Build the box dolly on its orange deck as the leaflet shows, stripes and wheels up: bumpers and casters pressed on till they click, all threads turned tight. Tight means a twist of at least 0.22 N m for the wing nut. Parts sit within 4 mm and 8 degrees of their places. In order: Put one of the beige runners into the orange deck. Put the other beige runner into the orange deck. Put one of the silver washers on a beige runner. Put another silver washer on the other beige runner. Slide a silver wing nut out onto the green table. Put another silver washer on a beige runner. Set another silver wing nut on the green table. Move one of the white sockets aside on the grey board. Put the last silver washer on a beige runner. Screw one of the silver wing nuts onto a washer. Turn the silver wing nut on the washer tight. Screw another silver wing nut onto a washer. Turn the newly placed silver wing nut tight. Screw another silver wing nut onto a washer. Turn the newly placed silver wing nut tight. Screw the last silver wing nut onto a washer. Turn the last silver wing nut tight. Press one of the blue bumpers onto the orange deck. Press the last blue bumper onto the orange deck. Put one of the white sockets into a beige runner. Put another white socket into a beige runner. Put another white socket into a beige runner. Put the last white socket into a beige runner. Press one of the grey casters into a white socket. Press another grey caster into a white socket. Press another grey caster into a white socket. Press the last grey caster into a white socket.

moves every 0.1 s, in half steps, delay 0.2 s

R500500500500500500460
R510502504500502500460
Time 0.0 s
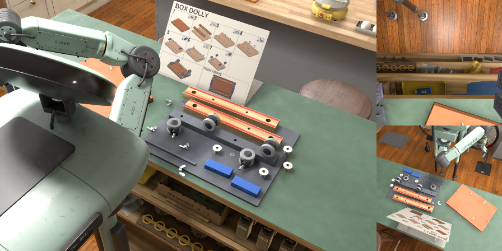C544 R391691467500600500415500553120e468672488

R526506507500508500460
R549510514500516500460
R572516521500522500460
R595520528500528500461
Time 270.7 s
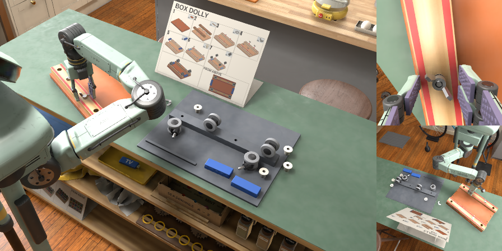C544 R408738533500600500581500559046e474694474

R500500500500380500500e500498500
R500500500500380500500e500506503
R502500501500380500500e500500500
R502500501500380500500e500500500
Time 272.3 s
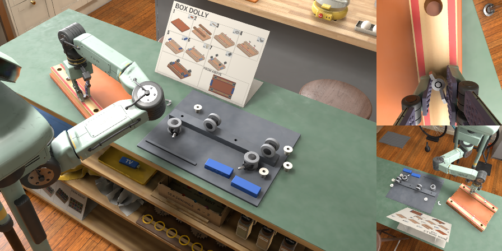C544 R408738534500600500415500448015e474696475

R501500498500620500500
R501500498500620500500
R501500498499622502500e494472489
R501500498500622500500e498486493
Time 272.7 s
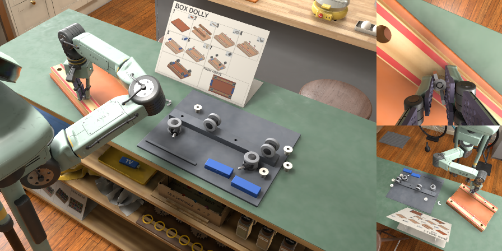C544 R408738534500600500405500530014e474688472

R501500498500622500500e502504501
R501500498500622500500e500496497
R501500498500620500500e501502498
R501500498500622500500e501500498
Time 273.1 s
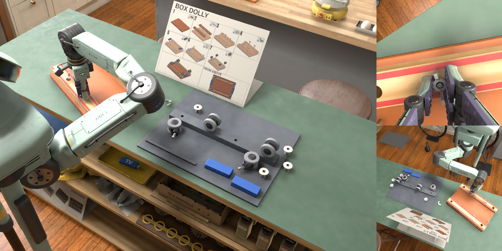C544 R408738533500600500464500593013e473685471

R503500500500620500500e503504500
R503500500500622500500e500496497
R503500500500620500500e501502498
R501500498500618500500e501502498
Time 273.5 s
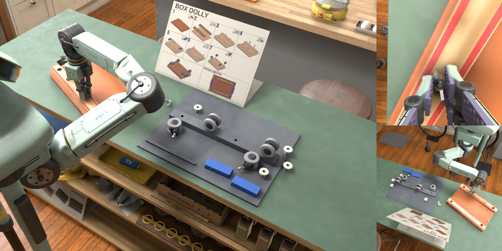C544 R408738533500600500552500586013e473684471

R503500500500618500500e501500498
R503500500500620500500e500496497
R503500500500622500500e500498497
R501500498500620500500e502508501
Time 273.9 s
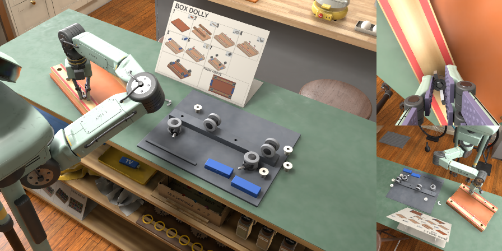C544 R408738534500600500599500514013e473684471

R501500498500620500500e500500500
R501500498498620499500e502502501
R501500498498622499500e500498500
R501500498500622500500e502504501
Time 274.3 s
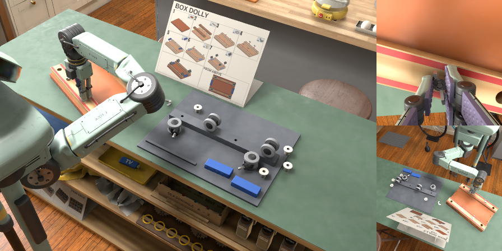C544 R408739534500600500573500431013e473684471

R501500498499622502500
R501500498499622502500e491468489
R501500498497612500500
R501500498497572500500
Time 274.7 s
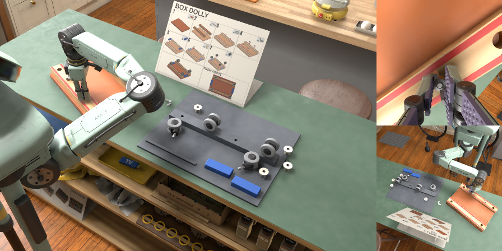C544 R408739534500600501502501400013e473683471

hold
hold
hold
R501500498500500500513
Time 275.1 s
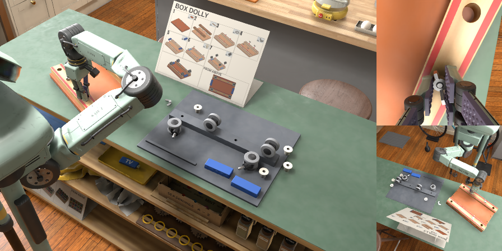C544 R408739534500600500451500413013e471677469

hold
hold
hold
hold
hold
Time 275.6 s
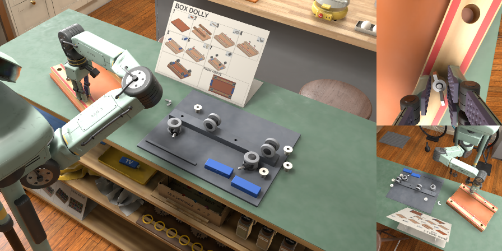C544 R408739533500600500451501413024e471677468

R500500500500474500519
R500500500500426500500e509536514
R500500500500392500500
R498500499500380500500
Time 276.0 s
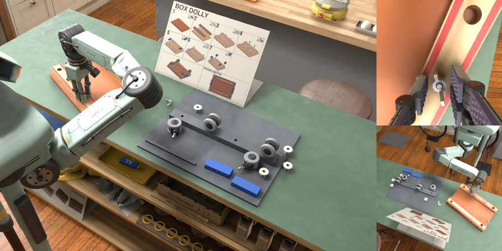C544 R408739534500600500457500410030e471678469

R498500499498380499500
R498500499500380500500e506548521
R500502500500380500500
R500502500501380498500e503516505
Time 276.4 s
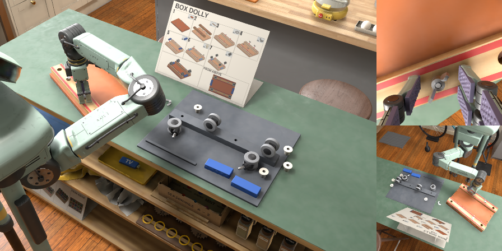C544 R408738533500600500539500408045e474688472

R500500500501382498500
R500498500500380500500e500498500
R500500500500378500460e498496499
R501500498500380500460e498490496
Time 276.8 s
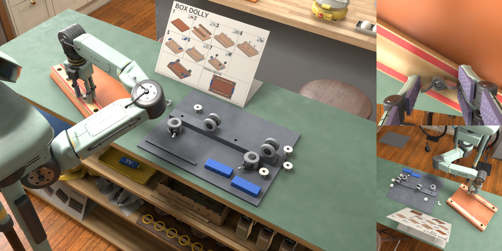C544 R408739533500600500596500473045e474694475

R501500498500406500460e498490496
R502500501500454500463
R500500500500504500500
R496500499500546500500
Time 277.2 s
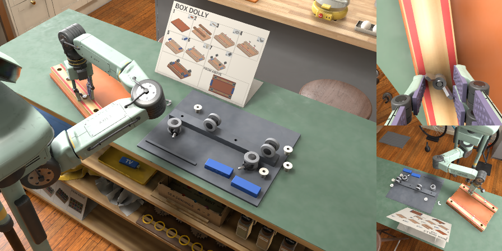C544 R408739533500600500585500553029e474692474

R499500502500566500500
R499500502500568500500e498482493
R499500502500566500500e500494497
R499500502500566500500
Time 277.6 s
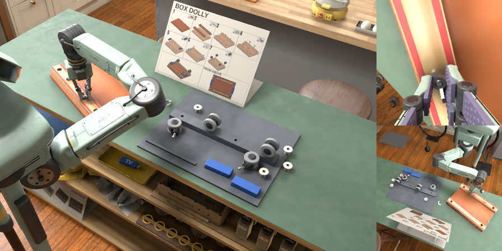C544 R408739533500600500595500532015e474689473

R500500503500566500500
R502500501500568500500
R502500501501554498500
hold
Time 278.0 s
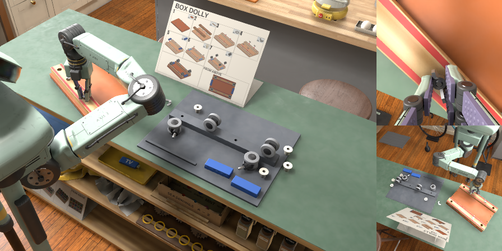C544 R408739533500600500599500484014e473686472

R502500501500510497500
hold
hold
R502500501500504497516
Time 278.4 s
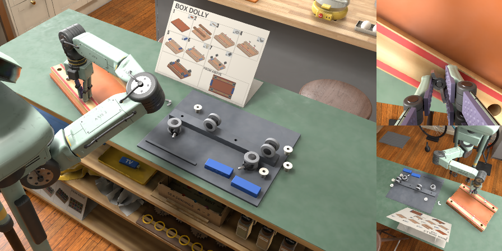C544 R408739533499600500593501463014e473684470

hold
hold
hold
hold
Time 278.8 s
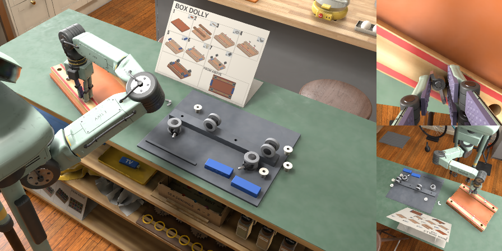C544 R408739533500600500592500462023e473683470

hold
R500492500
R500480500
R510462501500498500500
R524444503500494497500
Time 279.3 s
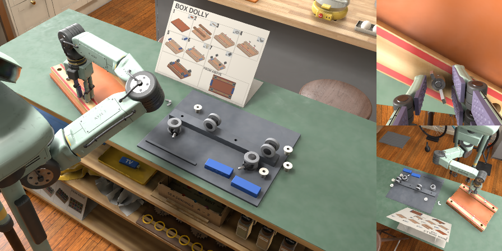C544 R408738533500600500592499461031e472683471

R549444505497488495492
R576464508495480490500e510502482
R598486509496474486500
R614504512498470485500
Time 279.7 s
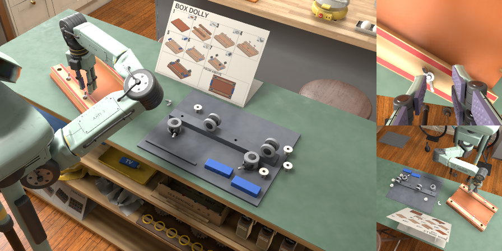C544 R414728534503600499594497466030e472679468

R620512512498470485500
R623516512497470482500
R621516513499468480500
R621514513500468482500
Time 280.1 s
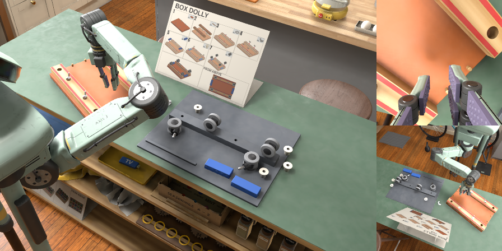C544 R437727536512599498598487486023e476682462

R621516513502468483500
R621522513503470481500
R604532512503472484500
R584546510503478487500
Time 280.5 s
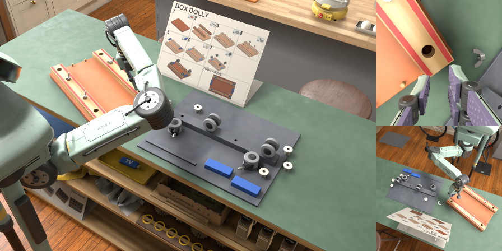C544 R463730539525597502596475509023e480686454

R556550506502486491500
R526544504502492494500
R507530501
hold
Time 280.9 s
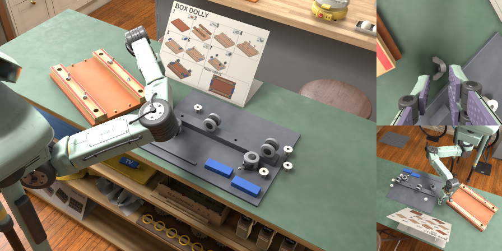C544 R481738540532594508591467524023e483691449

hold
hold
R499510507
R499518513
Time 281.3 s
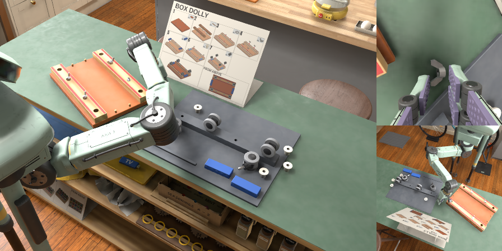C544 R482742540533594509591466525023e484693448

R498524517
R498526517
R501522511
R502516504
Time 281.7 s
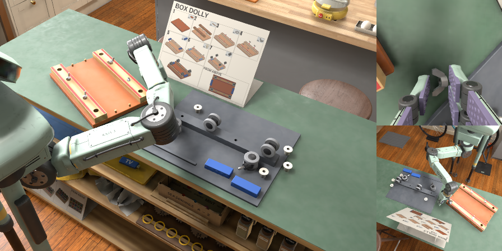C544 R482746543533594509591466525023e484694450

R502508501
R503504500
R507504501
R509504502500500503500
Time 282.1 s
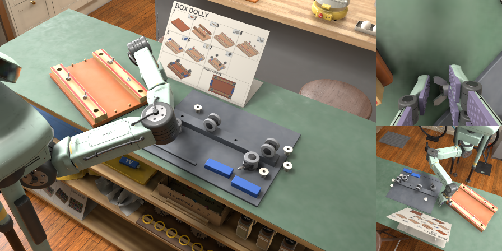C544 R482749544534594509590465525023e484695451

R509504502499500507500
R509504502497500513500
R509504502495500517500
R506504502495500517500
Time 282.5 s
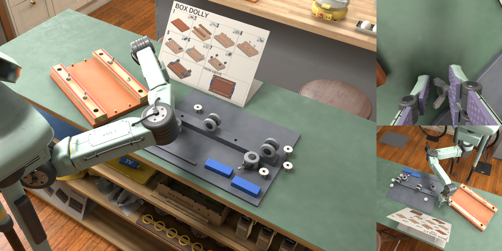C544 R484749545531595508591468525023e484696451

R506504502495500517500
R506506502494500519500
R507504501495500517500
R509496502497500513508
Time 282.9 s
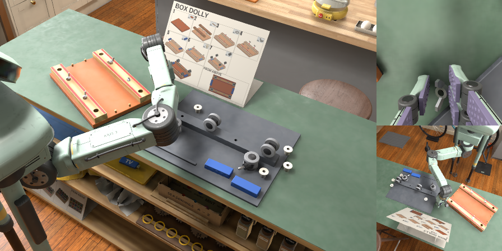C544 R486749545519598505595481526023e484698453

R508480499496500510500
R505466497498500509500
R509460489498500511500
R513468482495500517500
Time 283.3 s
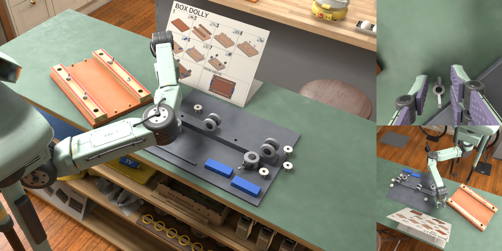C544 R488747545509600502596491526030e484700455

R511482488
R503494497499500504500
hold
R500500500
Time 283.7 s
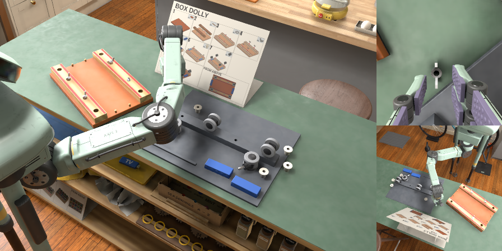C544 R490741543500600500597500526031e484698454

hold
hold
R500500500500510500500
R500500500500524500500
R501500498500546500500
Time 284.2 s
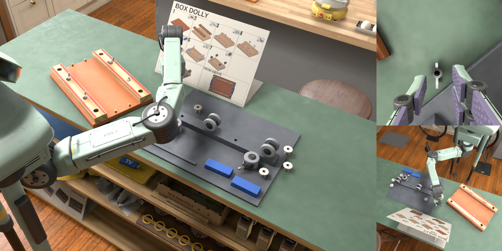C544 R489741543500600500597500525031e484698454

R501500498500568500500
R500500500500584500500
R499498502500592500500e499496502
R500498500500594500500
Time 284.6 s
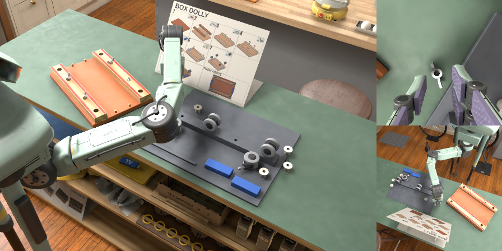C544 R490741543500600500599500485031e484697454

R502500501500594500500
R502498501500598500500
R500498500500596500500
R500498500500596500500
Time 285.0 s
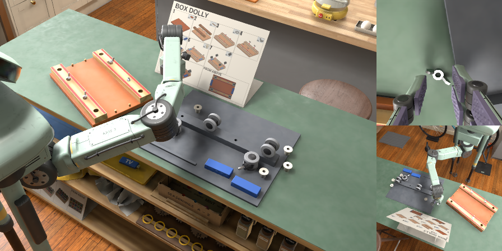C544 R490741543500600500565500424031e483695454

R500500500500594500500
R500500500500594500500
R500498500500596500500
R500498500502594501500
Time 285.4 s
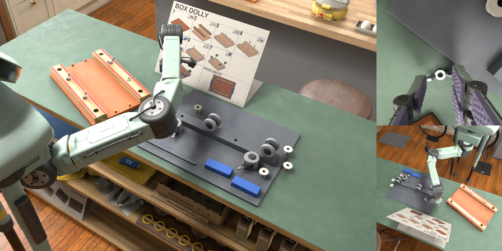C544 R490741543501600500499500400031e482692454

R500500500502594501500
R501498498500588500500
R500498500500576500500
R500500500500554500500
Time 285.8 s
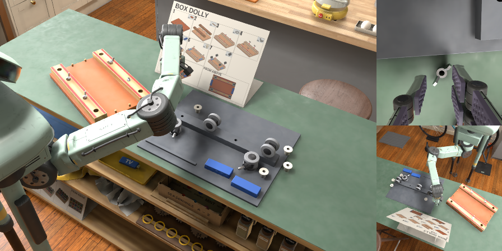C544 R490740543500600500434500425031e481689453

R500500500500536500500
R500500500500518500500e502504501
hold
hold
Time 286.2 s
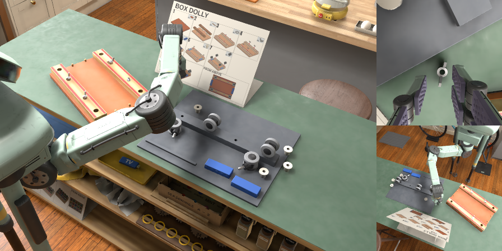C544 R490740543500600500411500454031e481686453

hold
R498510499500498500500
R497522497
R495534496
R496542499500498500500
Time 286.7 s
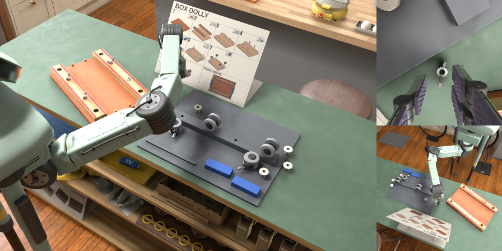C544 R490741543500600500411500454031e481687453

R497540500
R500528500
R500512500
R498504499
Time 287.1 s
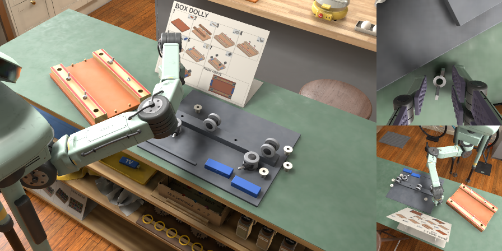C544 R489749542500600500412500453031e482691452

hold
R500500500500500500470
hold
hold
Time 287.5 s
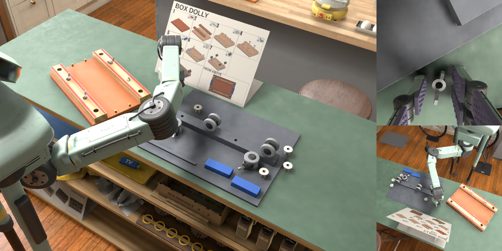C544 R489751542500600500412500453031e483691452

hold
hold
hold
hold
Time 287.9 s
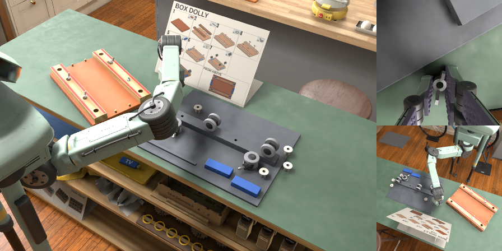C544 R489751542500600500412500453014e483691452

hold
hold
hold
R500484500
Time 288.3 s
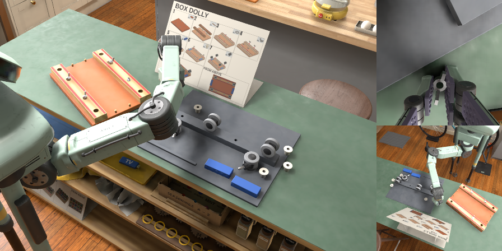C544 R489751542500600500412500453013e483691452

R499466502500494500500
R495446503500476500500
R488436505500454500500
R482444508499432502500
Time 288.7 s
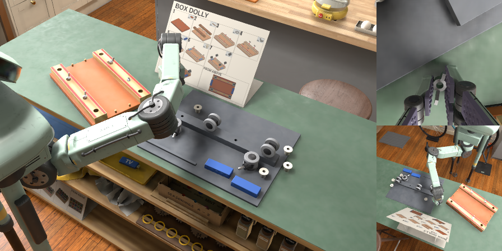C544 R489747542500600500412500452013e482690452

R478460510499412502500
R477480511500404500500
R475488513501400498500
R474492512500400500500
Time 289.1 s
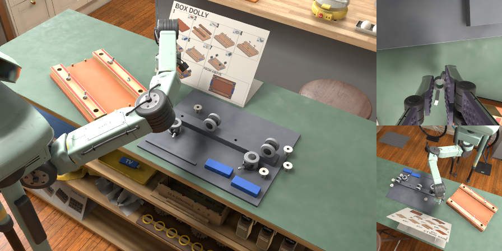C544 R485736544500600500445499417013e480687455

R474494512500400500500
R474496512500402500500
R474496512500400500500
R475494513500402500500
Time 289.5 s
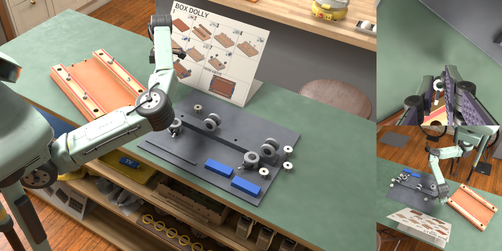C544 R480733547500600500516500401013e480689458

R475494513500398500500e498518520
R474496512500400500500
R474496512500400500500
R474494512500400500500e491486511
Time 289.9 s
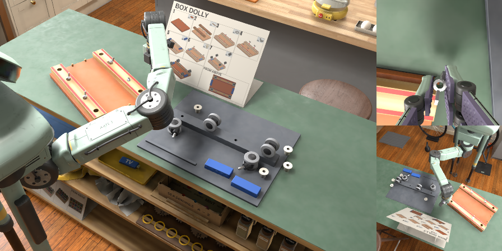C544 R474732549500600500580500440013e480692462

R474494512500400500500e491484511
R477492511500400500500
R475494513502400501500
R475496513500400500500
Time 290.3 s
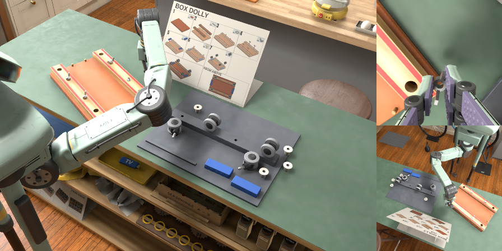C544 R469731552500600500599500510013e478691465

R474494512500400500500e489486512
R474494512500402500500e489484512
R474492512500398500500e491498516
R475496510500400500500
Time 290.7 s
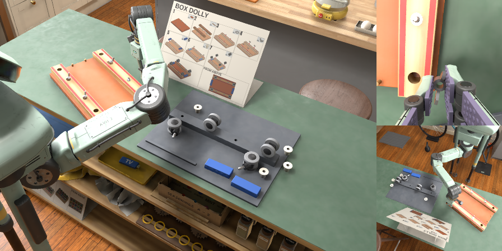C544 R463730555500600500566500575013e477691468

R475496513500400500500
R477494511500400500500e488486514
R475494510500400500500e488484511
R474494512500402500500
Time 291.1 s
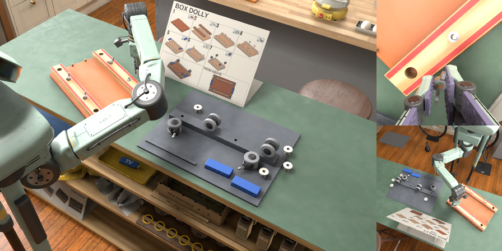C544 R458729557500600500496500600013e475692472

R474494512500400500500
R474494512500398500500e490502518
R477494511500402500500e488486511
R478494510500412500500e489488509
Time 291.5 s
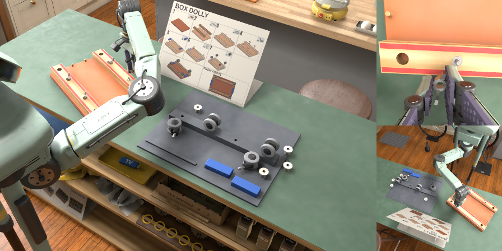C544 R452727560500600500428500570013e473691476

R479496508500422500500e491498513
R485498508500440500500
R490498505500458500500
R495498503500478500500
